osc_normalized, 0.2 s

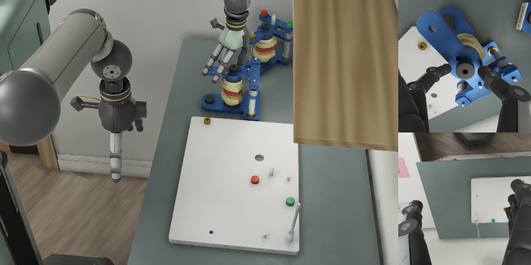R 350 -134 378, 0 0 -100, 0 100 0, 126, tips 0 -75 145, 23 74 147, 0 74 147, -23 74 147. L 568 451 171, -1 1 -100, 68 73 0, 39, tips 0 29 145, 23 -101 131, 0 -28 147, -23 -101 130. Base. Camera 585 -939 1223, -6 72 -70, 100 9 0

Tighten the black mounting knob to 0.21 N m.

[0.000, 0.000, 0.000, 0.000, 0.000, 0.000, -1.00, 0.000, 0.000, 0.000, 0.000, 0.000, 0.000, 0.000, 0.000, 0.000, 0.000, 0.000, 0.000, 0.000, 0.000, 0.000, 0.000, 0.000, 0.000, 0.41, 0.000, 0.000, 0.000, 0.000, 0.000, 0.000, 0.000, 0.011, 0.000, 0.000, 0.000, 0.000, 0.000, 0.000, 0.000]
